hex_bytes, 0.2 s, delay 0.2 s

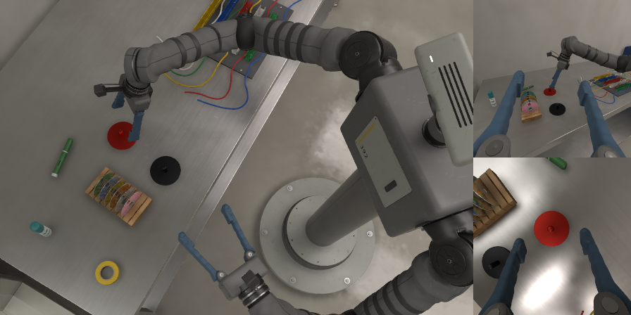R -262 1216 526, -32 93 -18, -47 2 89, 100. L -24 1000 187, -59 3 81, 80 19 57, 100. Camera 1299, 4 94 33, 100 -4 0

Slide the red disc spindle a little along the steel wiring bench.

8037FF80A8047EC80B3197FE7FD7F9800800800319
